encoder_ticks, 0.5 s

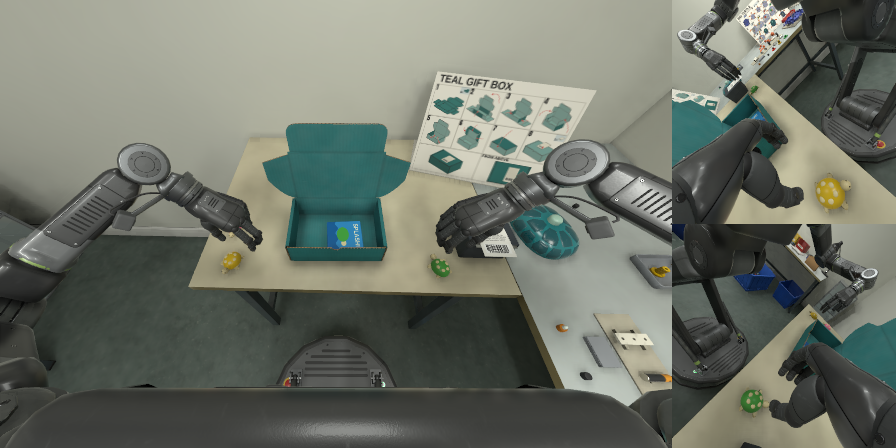R joints 66 76 -66 114 118 -75 -68, 336 -271 126, -1 1 -100, -17 98 1, 37, tips 15 20 124, 21 72 125, 4 73 125, -13 73 122, -27 75 109. L joints 43 58 -37 110 103 -88 -63, 362 233 100, 0 0 -100, 23 97 0, 68, tips 15 -5 124, 24 -88 126, 6 -88 126, -10 -40 66, -21 -39 60. Torso joints 278. Base. Head 0 52. Camera 91 0 557, 57 0 -82, 0 -100 0
2804,2914,1292,3343,3392,1195,1273,37,15,20,124,21,72,125,4,73,125,-13,73,122,-27,75,109,2538,2713,1624,3297,3222,1051,1335,68,15,-5,124,24,-88,126,6,-88,126,-10,-40,66,-21,-39,60,278,0,0,2048,2049,2640

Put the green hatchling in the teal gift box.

2805,2913,1292,3343,3391,1195,1274,37,15,20,124,21,72,125,4,73,125,-13,74,122,-27,75,109,2473,2779,1645,3264,3256,1049,1202,68,15,-6,124,24,-88,125,6,-88,126,-10,-40,66,-21,-39,60,278,0,0,2048,2049,2640
